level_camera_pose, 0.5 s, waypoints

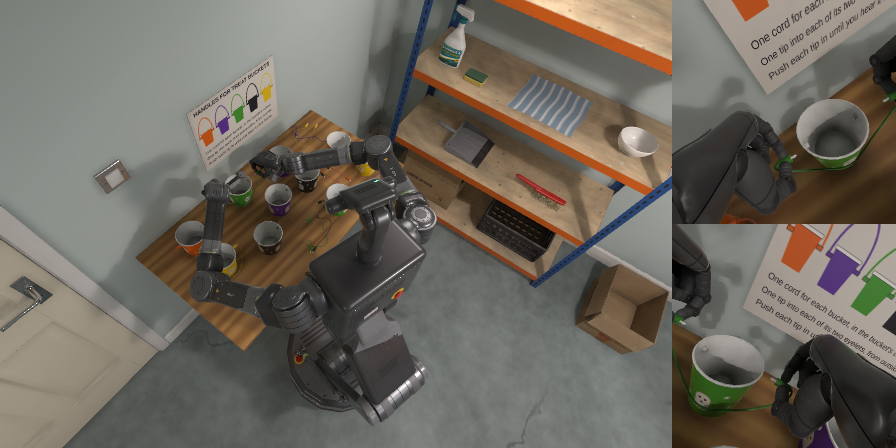R -237 1220 972, -40 91 8, -75 -37 55, 0, tips 18 36 107, 19 54 108, 7 45 63, -10 42 56, -22 42 51. L -348 1223 849, 16 97 15, 67 0 -74, 0, tips 18 -35 106, 19 -54 108, 7 -45 62, -10 -43 56, -22 -42 51. Base. Camera 2143, 6 85 52, 100 -7 0
R441805493460591508425463555000t500500500i500500500m500500500r500500500l500500500 L413806462516597515567500426000t500500500i500500500m500500500r500500500l500500500 B500500500

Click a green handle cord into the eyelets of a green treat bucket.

R435814497460591509427462557000t500512494i504485489m500500501r500499500l501500500 L408815468515598516568501427000t500489495i504515487l501501501
